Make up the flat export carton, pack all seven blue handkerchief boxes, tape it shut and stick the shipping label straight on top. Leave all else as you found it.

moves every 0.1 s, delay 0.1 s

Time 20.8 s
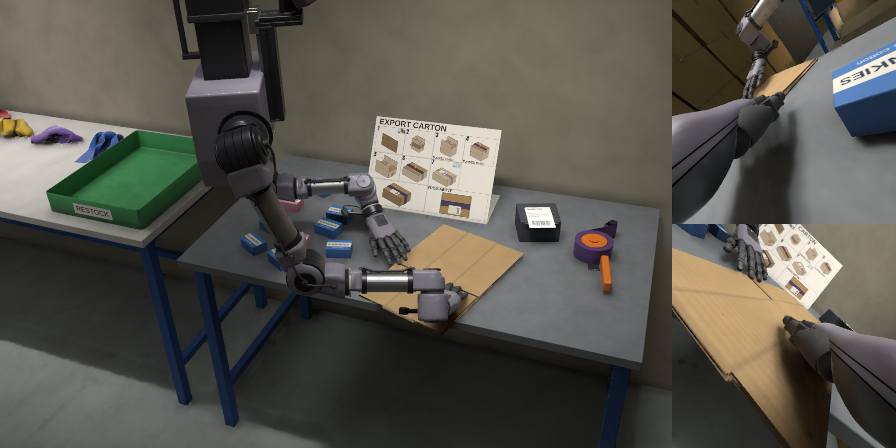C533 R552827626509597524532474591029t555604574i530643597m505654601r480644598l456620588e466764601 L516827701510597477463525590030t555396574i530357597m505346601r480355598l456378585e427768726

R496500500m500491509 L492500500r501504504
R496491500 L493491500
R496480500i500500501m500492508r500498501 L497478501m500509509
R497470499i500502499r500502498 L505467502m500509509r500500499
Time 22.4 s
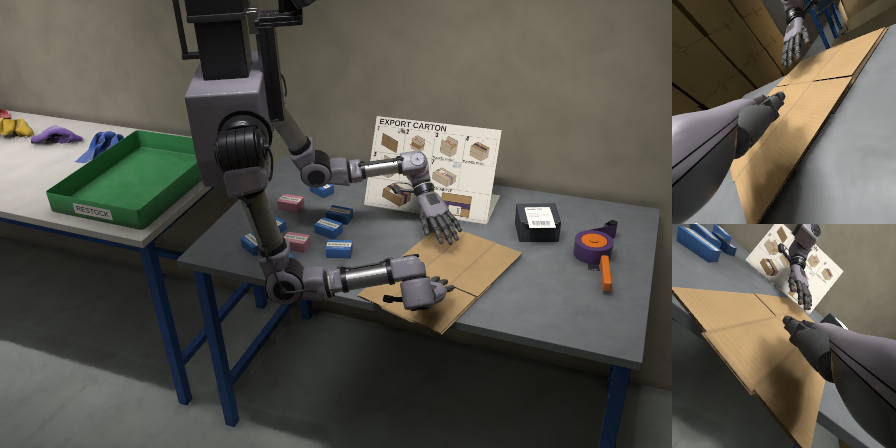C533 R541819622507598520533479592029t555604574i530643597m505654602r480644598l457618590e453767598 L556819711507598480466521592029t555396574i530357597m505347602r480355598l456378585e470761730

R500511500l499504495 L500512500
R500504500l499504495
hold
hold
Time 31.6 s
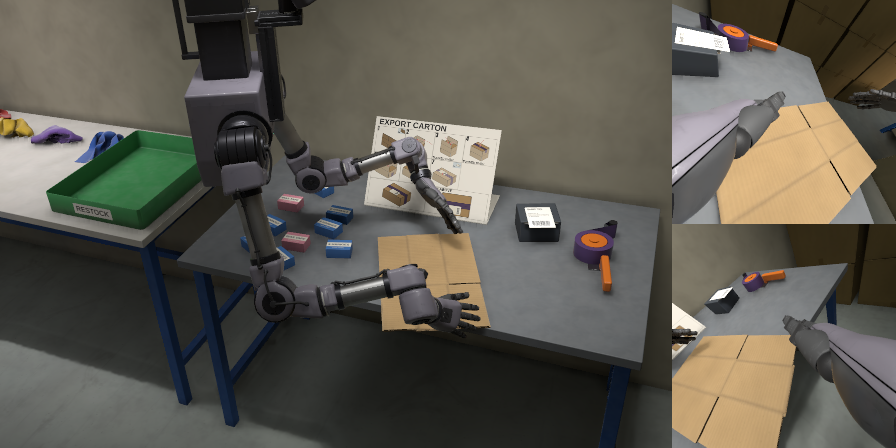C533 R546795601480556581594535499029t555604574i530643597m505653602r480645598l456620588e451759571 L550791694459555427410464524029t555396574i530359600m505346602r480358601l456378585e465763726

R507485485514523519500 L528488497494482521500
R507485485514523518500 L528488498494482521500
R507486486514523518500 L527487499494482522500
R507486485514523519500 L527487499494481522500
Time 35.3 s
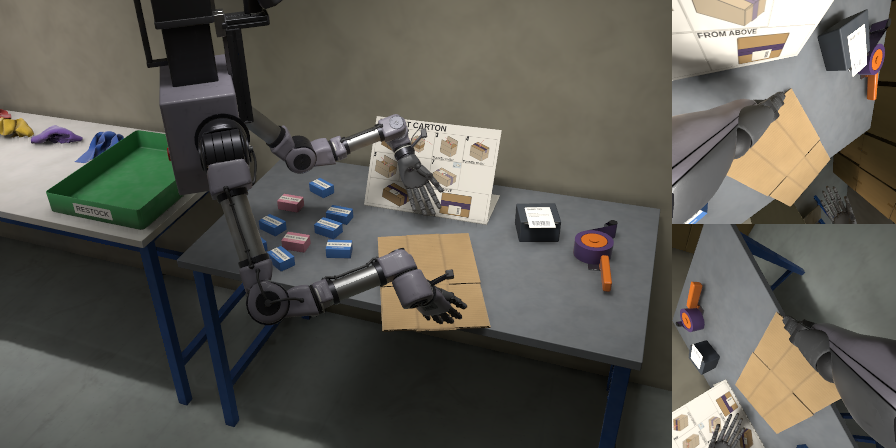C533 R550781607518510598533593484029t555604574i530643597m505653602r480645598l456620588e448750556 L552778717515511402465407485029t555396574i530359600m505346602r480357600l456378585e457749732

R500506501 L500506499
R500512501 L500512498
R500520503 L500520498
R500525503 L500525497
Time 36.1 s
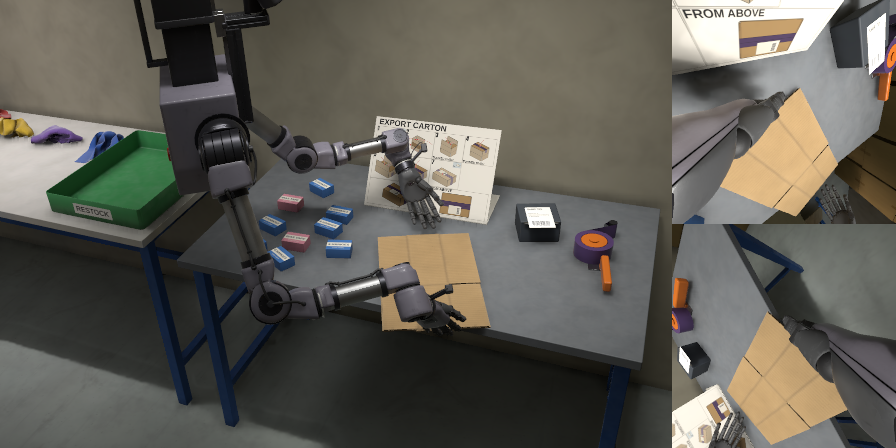C533 R550794609518510598533593484029t555604574i530643597m505653602r480645598l456620588e449756565 L551792715514510402465407485029t555396574i530359600m505346602r480357600l456378585e459748730

R501503512 L500503488
R501501512 L499500487m500499499
R500498511l500499500 L499499487m500501500
R500495510 L500496491
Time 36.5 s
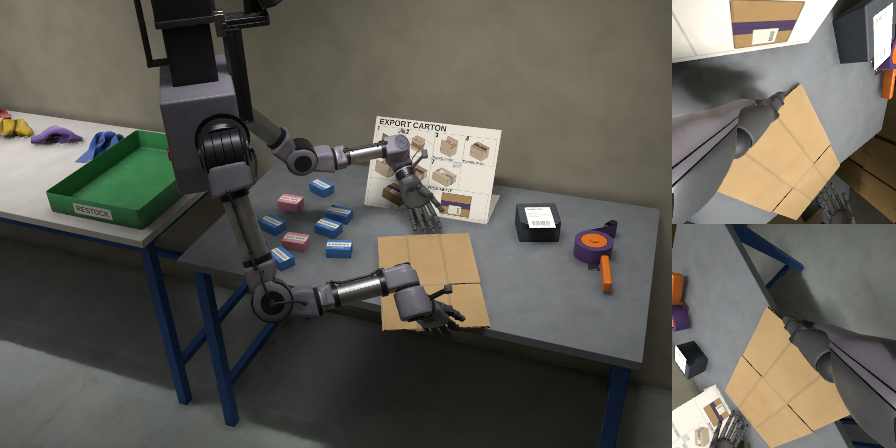C533 R550796613518510598533593484029t555604574i530643597m505653602r480645598l456620588e449758568 L552793711515511402465408485029t555396574i530359600m505346602r480357600l456378585e458749727

R500489507r500499500 L500490493m500501500r500499499
R500482505r500498503l499504495 L500484495r500504503
R500476503m500498503 L500479496m500501502r500501500
R500474502r500496505 L500477496
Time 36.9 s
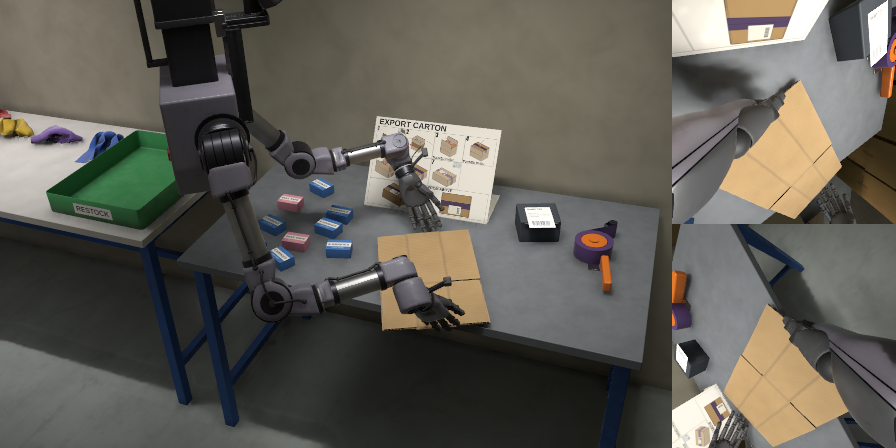C533 R550792615519512597533593482030t555604574i530643597m505656598r480648594l457618591e448758569 L552790709515513402465408483029t555396574i530359600m505345599r480353595l456378585e457751725

R501476502m500497504r501495505 L500479497r500502501
R501481502m500495506 L500484497m500504505r500502501
R501488502 L500490498r500501502
Rm500495506 Lm500505506r500503504
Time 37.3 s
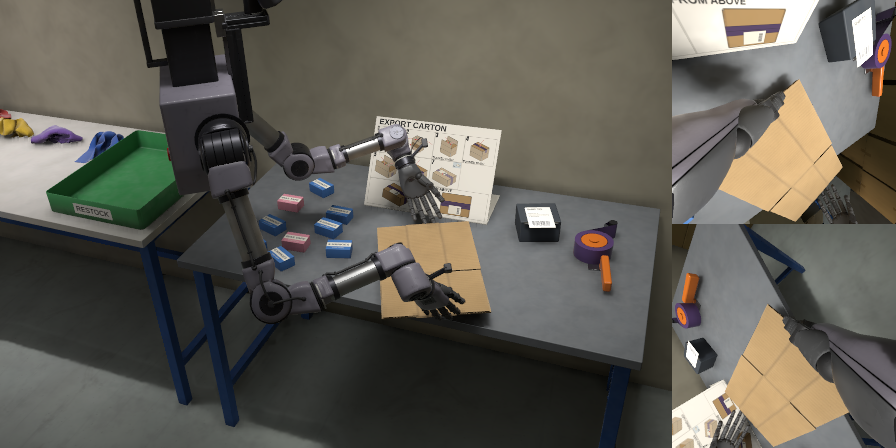C533 R550783615519512597533593482030t555604574i530643597m505655600r480646595l456620589e449756565 L551782709515513402466408483030t555396574i530359600m505344598r480353593l456378585e456751725

Rr500496504
R500499503 Lm500506507r500503504
Rr501496505 Lm500507508
Rm500495505
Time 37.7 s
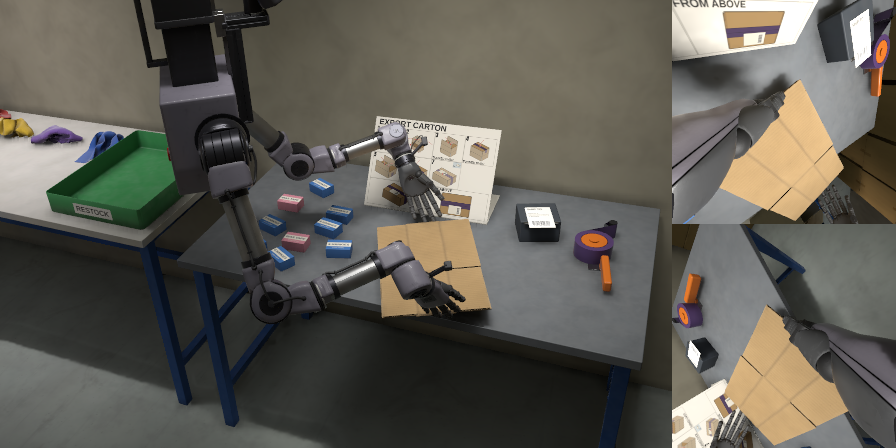C533 R550782615519513597533593482030t555604574i530643597m505655601r480645596l456620589e449756564 L551781709515513402466408483030t555396574i530358599m505344599r480353594l456378585e456751725

Lm500508508r501504505
R500499503502500499500m500495506 L500498496m500508509r501505506
R498495504502499496500m500495506 L497495497497500497500r501505506
R494491505502499493500r501496505 L493491497497500493500m500507508r501505506
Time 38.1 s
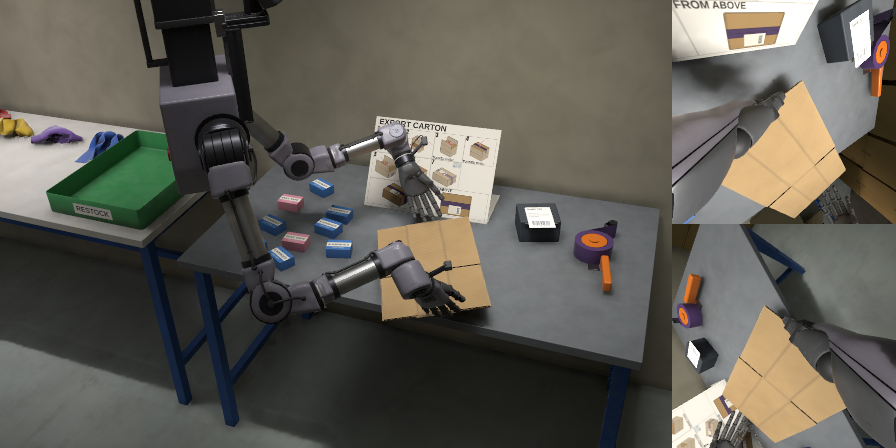C533 R550782615519513597534592481030t555604574i530643597m505654601r480645596l456620588e448756564 L551781709515513402465408482029t555396574i530358599m505346601r480354596l456378585e456751725

R489484506503499487500m500495506 L486485499497500487500
R484479508503498481500r501495506 L480479500496500481500
R481475509503497478500m500494506 L475477502496499478500
R481475510503497476500 L473477502496499477500
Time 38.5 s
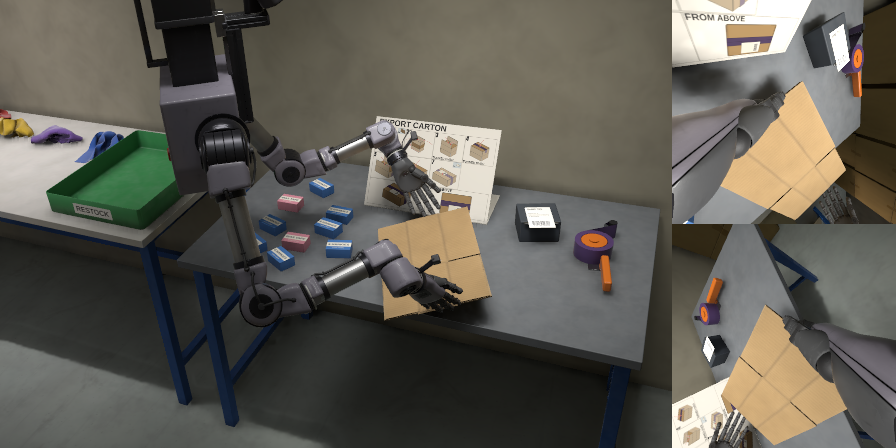C533 R545775616519510598553583481030t555604574i530643597m505655601r480646596l456620588e439754557 L546774711519510402447417481029t555396574i530358599m505347602r480355598l456378585e442760726

R482480510503497476500m500494506 L473481502496500476500
R483485512503496476500 L473485504497499475500
R483489513504496476500 L472489505497499475500
R483491513504495475500 L471492505497499475500
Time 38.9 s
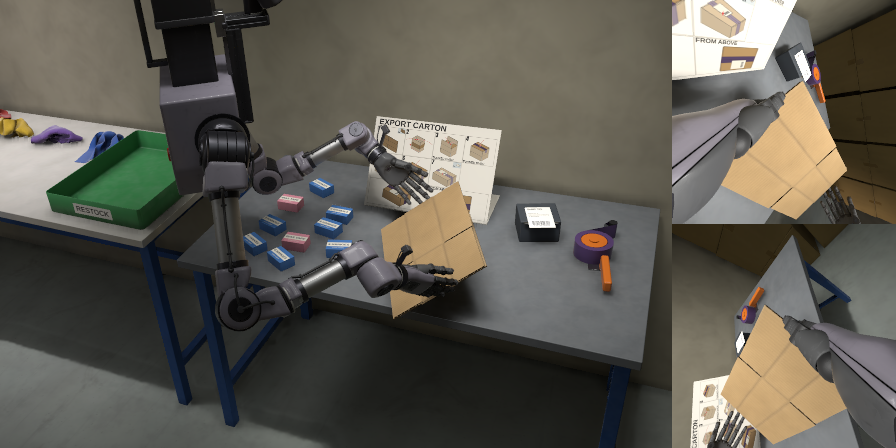C533 R539768618518504598574565483029t555604574i530643597m505654601r480645597l456620588e431752554 L536768713524505403426436479029t555396574i530358599m505347602r480355598l456378585e428765729

R484493514504495475500 L471494505497499475500
R485495514504494476500m500494507 L472496505497499476500m500507507
R487499516504493477500 L473500506498499477500
R489503517504493477500m500493508 L473504507499498477500
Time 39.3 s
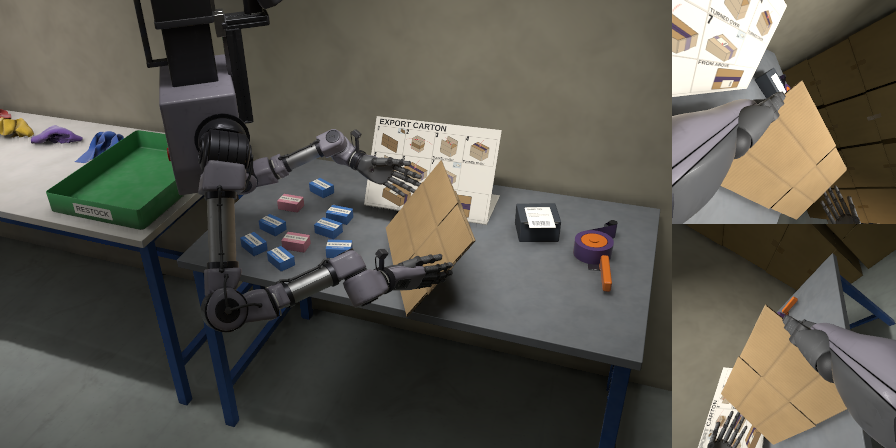C533 R532766622514497599593536488030t555604574i530643597m505654601r480646597l456620588e424751552 L525765716528498404410465474029t555396574i530358599m505346602r480355597l456378585e409766736

R492506518504492478500r501494506 L474508507499498478500i500498497r501505505
R493507518504491478500 L474511508500498478500
R494508518504491480500 L476513509500498480500
R495510517504492484500r501494506 L480512507500499484500
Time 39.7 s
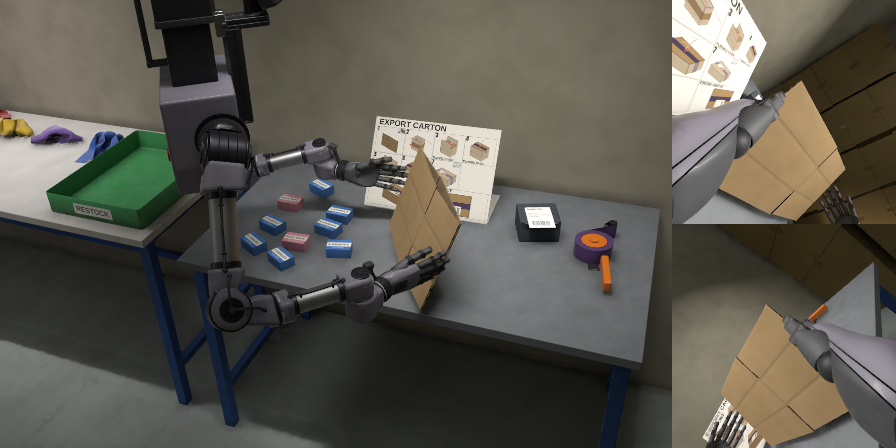C533 R528769628504490599600502496030t555604574i530643597m505654601r480645597l456620588e428754557 L513769721534490406406499466029t555396574i530359600m505347602r480356598l456378585e393762747

R497509515503493488500m500493507 L486510502500500489500i500498497
R498505513503494493500l500499500 L493505497499502493500
R498502511m500493506r501494506 L498502493499503497500
R498500509 L501501492
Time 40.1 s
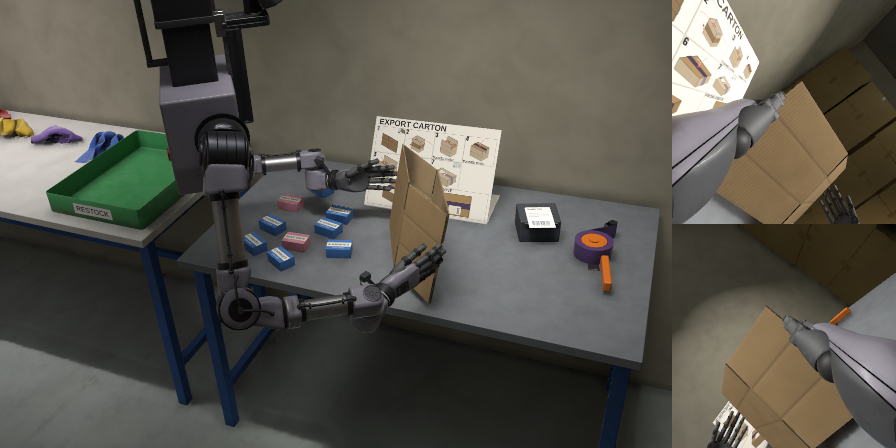C533 R527773633498487599599488500028t555604574i530643597m505652604r480642600l456620588e430758563 L508772722536487407408511463027t555396574i530359600m505348604r480357599l456378585e391761748

R498500507l499504495 L501501493
R499500505m500497503r500499502 L501500494m500503503r500500501
Rm500498502r500500501 Lm500502502r500499500
R500499502m500499501r500501500 L501499498m500501501
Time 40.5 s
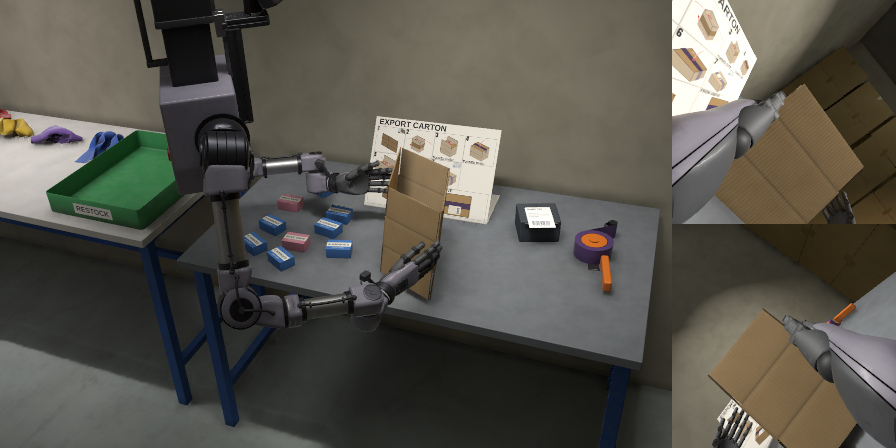C533 R526773635496486599599488502026t555604574i530643597m505648607r480640603l456619589e430759566 L508773719534486407407512464026t555396574i530359600m505351606r480358601l456378585e392762745

Rm500500501r500503497 Lm500500501r500499498
Rm500501500r500503497 Lm500500501r500497497
Rm500501500r500502497 Lm500500501r500498497
Rm500502498r500502497 Lm500501501
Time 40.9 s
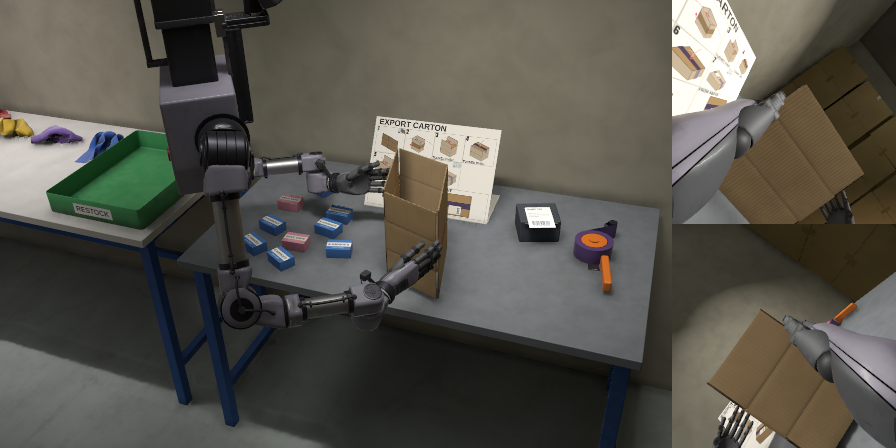C533 R526773636496486599599488503028t555604574i530643597m505650605r480643600l456620589e430759566 L508773719534486407407512465027t555396574i530359600m505348604r480357599l456378585e392762745

Lm500501500
hold
Rm500499500
Rm500499501 Lm500498497
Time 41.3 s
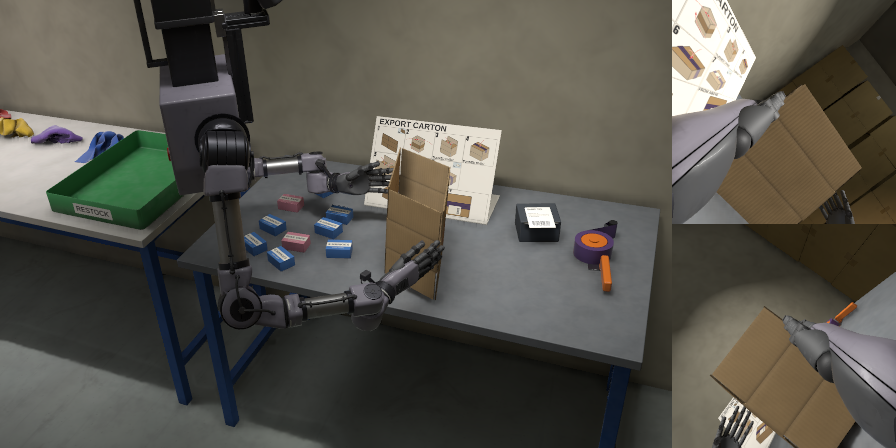C533 R526773636495486599599488503029t555604574i530643597m505654602r480645597l456620588e430759566 L508773719534486407407512465027t555396574i530359600m505350606r480355597l456378585e392762745

Rm500499501
Rr500499501 Lm500498496
Lm500498496
R499500502 L500500498m500497495
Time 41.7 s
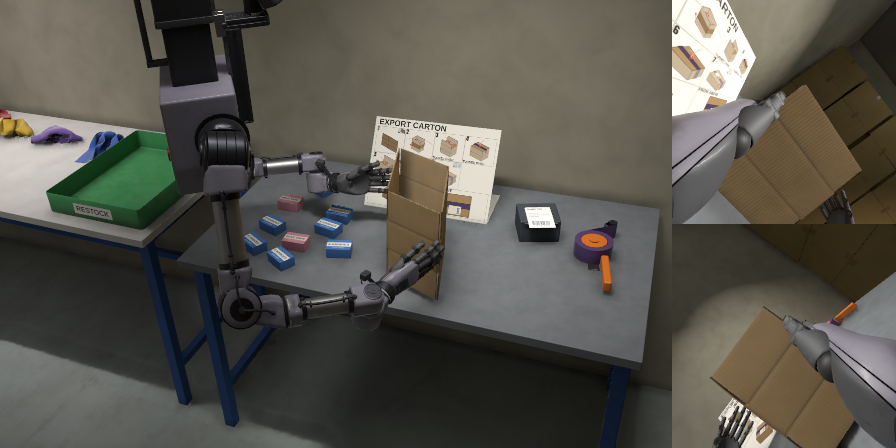C533 R526773636495486599599488503029t555604574i530643597m505654601r480645597l456620588e430759566 L508773719534486407407512465027t555396574i530359600m505350606r480355597l456378585e392762745

R499501504r500499501 L501501496m500497494
R499503506m500498502r500499502 L501503494m500497493
R499505506 L501504494m500497494
R499507505 L501507495m500497494
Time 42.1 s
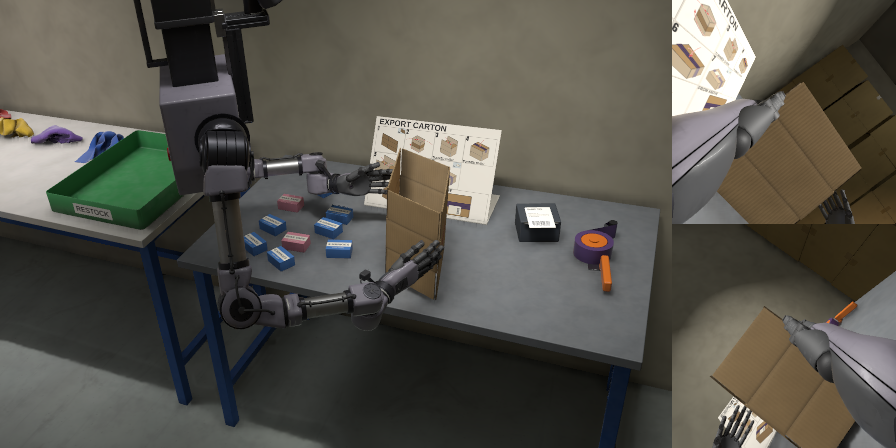C533 R526774637496486599599488503029t555604574i530643597m505654601r480645597l456620588e430760568 L509774718534486407407512465029t555396574i530359600m505346599r480354596l456378585e393763743

R499509503m500498503r500499501 L501509498m500500499r500502502
R500508502r500500499 L500508499m500503503
R500507501r501500500 L500507499m500503505r500502503
Rr500499502 Lm500503505
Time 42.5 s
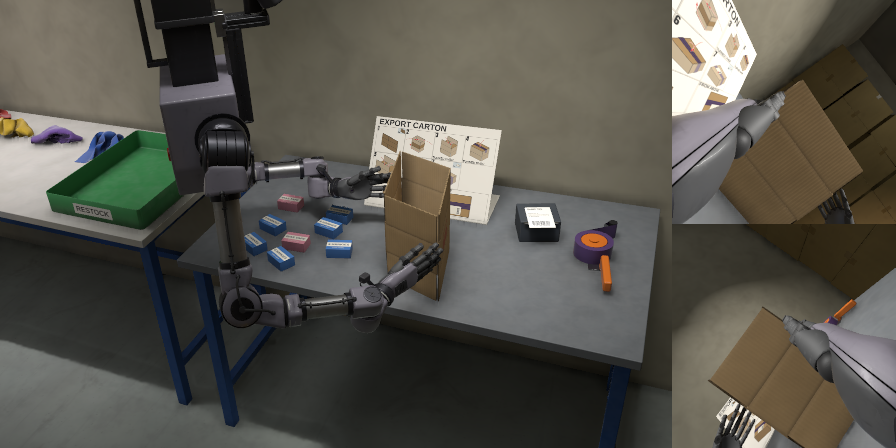C533 R525777638496486599599488503029t555604574i530643597m505654601r480645597l456620588e430761570 L509776717534486407407512465030t555396574i530359600m505343595r480354596l456378585e394764742

Rm500498502 Lm500503506
Rr500498503 Lm500504506
Rm500498503r501496504 Lm500504506r500502502
Rm500497503r501495505 Lm500505506r500501500
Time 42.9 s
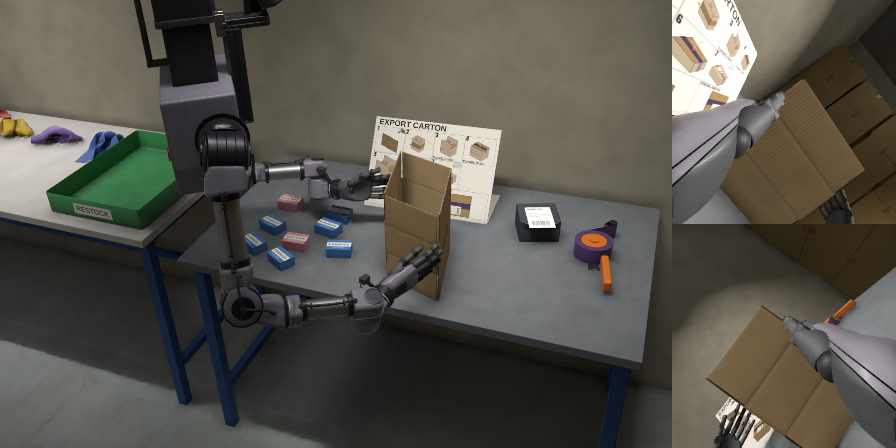C533 R525777638496486599599487503030t555604574i530643597m505654601r480645597l456620588e430761570 L509777717534486407407513464030t555396574i530359600m505343597r480355598l456378585e394764742

R500501498m500498503r500496503 L499501501m500505507r500499499
R501501496m500499501r500500499 L499501504m500505507
R501500492 L498501508m500504505
R502500489m500500499r500502498l500499500 L498500510m500503503
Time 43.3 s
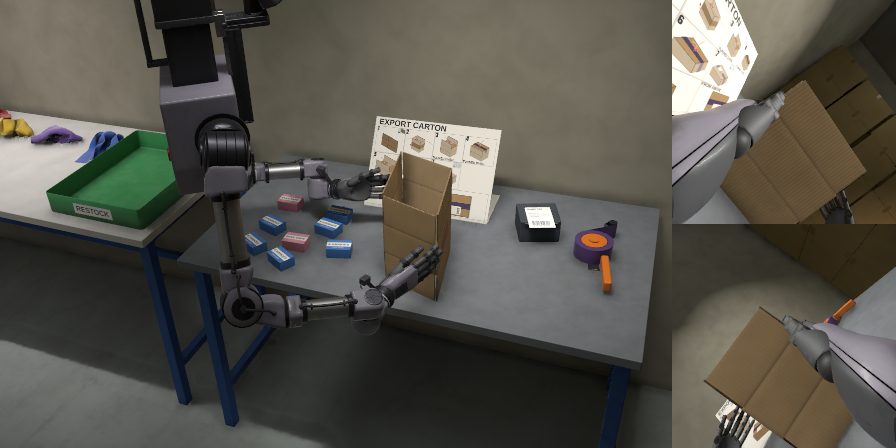C533 R526778637495486599599488503029t555604574i530643597m505653603r480642599l456620588e431761570 L509777718534486407407512465028t555396574i530359600m505346602r480355597l456378585e394764743

R502500488m500502497 L498500512m500502502
R502500488 L498500512
R502500488l499504495 L498500512m500499499
R502500487m500499500 L497500513m500498498
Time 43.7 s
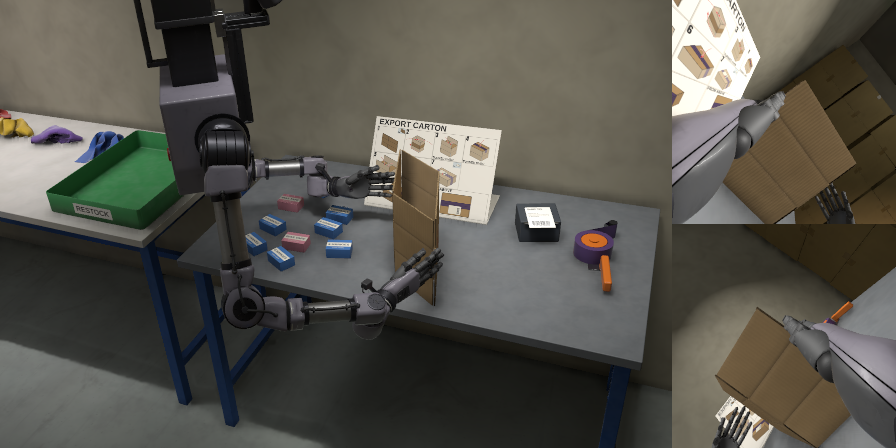C533 R527778632495486599599488503028t555604574i530643597m505650606r480644597l457617591e433759565 L508777723533486407407512465027t555396574i530359600m505349604r480355598l456378585e394762748

R503500485m500503496 L497500515m500498498
R503500483 L497500517
R503500485 L498500515
R502500489 L498500511
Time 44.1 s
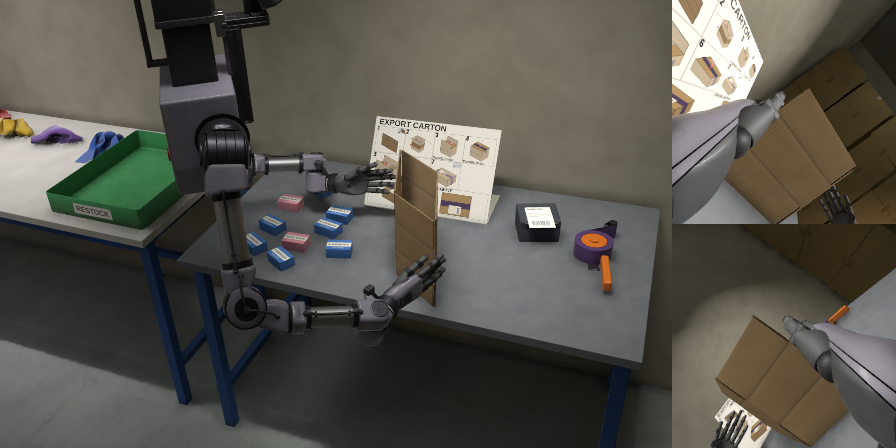C533 R528778627495486599599488503027t555604574i530643597m505649607r480644597l456620589e434757562 L506778728533486407407512465028t555396574i530359600m505347602r480355598l456378585e394760751

R501500494 L499500507
hold
hold
hold
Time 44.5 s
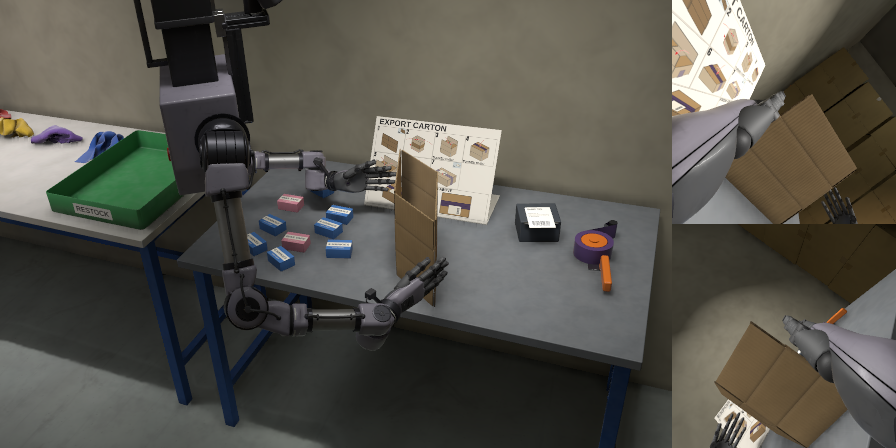C533 R528778624495486599599488503027t555604574i530643597m505650606r480644597l456620589e435756561 L506778732533486407407512465028t555396574i530359600m505347602r480355598l456378585e394759754

hold
R500501504498502501500 L506501499502500501500
R500502509495505501500 L512502497504501502500
R499503516493509502500 L519502495506501504500
R499503521492510503500 L521503492507501505500
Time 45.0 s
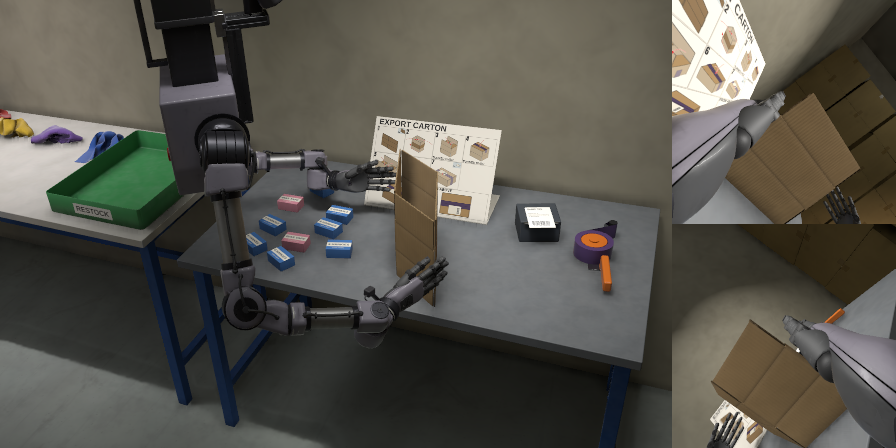C533 R528778625498489599599489501027t555604574i530643597m505650606r480644597l456620588e433756561 L508778731533489406407512466028t555396574i530359600m505347602r480355598l456378585e396759753

R498502524494508503500 L518502487506501504500
R498500524496505501500 L511501482
R498500524 L506500477
R497500524 L503501475501499501500
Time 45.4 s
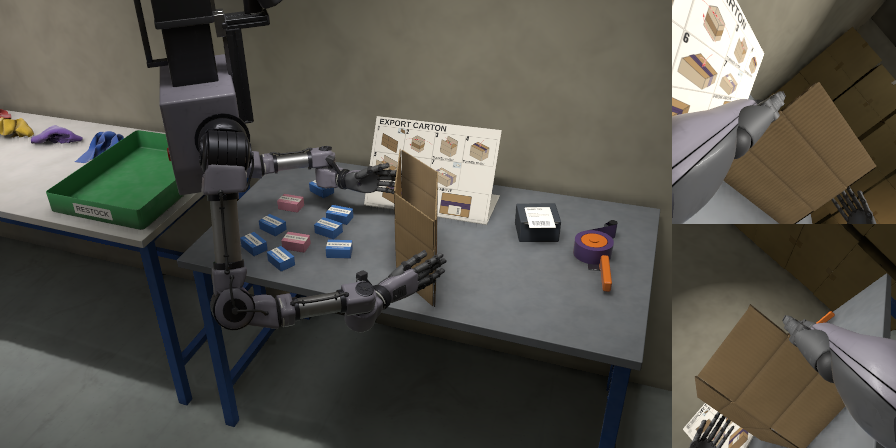C533 R528779635509498600599491491027t555604574i530643597m505650606r480644597l456620588e426760566 L515779726531497405406509468028t555396574i530359600m505347602r480355598l456378585e401762748

R497500525 L503500474
R497500526m500502497 L503500474
R497500526m500502497 L502500474i500499498
R497499527m500502496 L502500473
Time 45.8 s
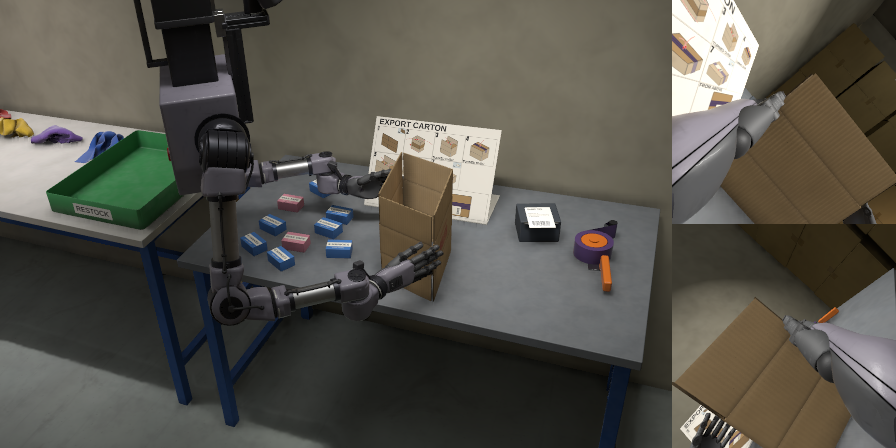C533 R527779644510498599599491490029t555604574i530643597m505652604r480644597l456620588e422764577 L517779716533498406406508467029t555396574i530357598m505347602r480355598l456378585e400765739

R497499527m500502496 L502500473500501500500i500499498
R497500526m500502496 L503500475i500499497
R497500526m500498500 L503500475
R497500526m500502495 L502500476i500499497
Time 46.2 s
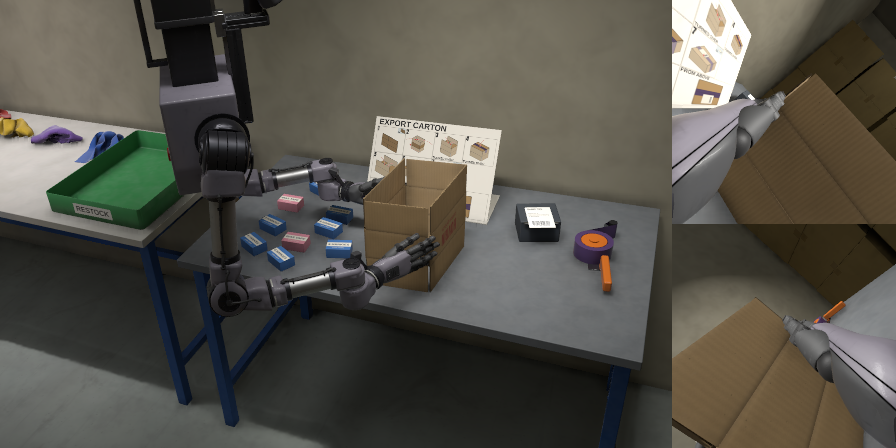C533 R525779655510498599599491490029t555604574i530643597m505652604r480644597l456620588e419767590 L518779706533498405406509467029t555396574i530357598m505347602r480355598l456378585e401768728

R497500526 L501500478i500499497
R497500525m500502497 L501500479i500498496
R498500519m500498503l500502497 L500500485i500497495m500500499
R499500510i500498502 L499500492i500497494
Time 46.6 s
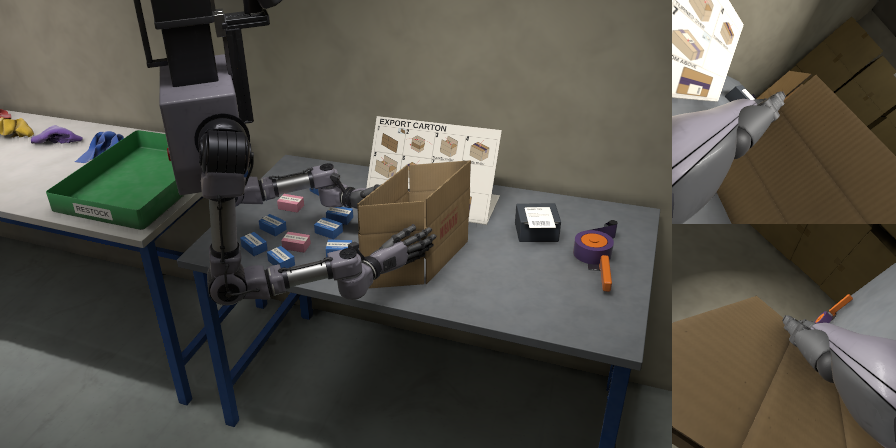C533 R524779665510498599599491490030t555604574i530644596m505654599r480644597l456621587e417768603 L519779696533498405406508467030t555396574i530357598m505346601r480355598l456378585e402769718

R500500496m500499503l500502497 L499500503i500497495m500502502r500499499
R501500485m500501500l500501497 L500500512i500498496m500502502r500499499
R502500477l500502496 L500500519i500498496m500502502r500501500
R503500475m500501499l500499500 L500500522i500498497m500502502r500501501
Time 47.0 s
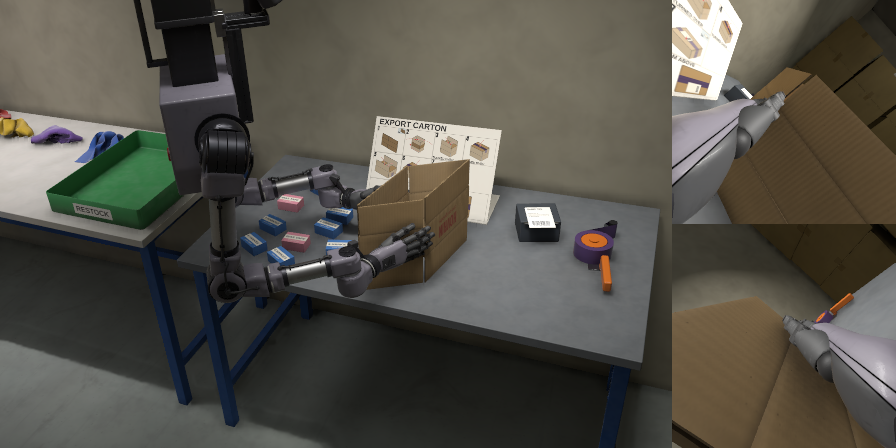C533 R524779665510498599599491490029t555604574i530643597m505653603r480644597l456621587e417768602 L519779697533498405406509467030t555396574i530356596m505346601r480354596l456378585e401769719

R503500474 L499500524i500498498m500501502
R503500475l500499501 L498500524m500500501
R503500475i500501500l499503496 L498500524
R503500476i500501499 L498500523i500501500
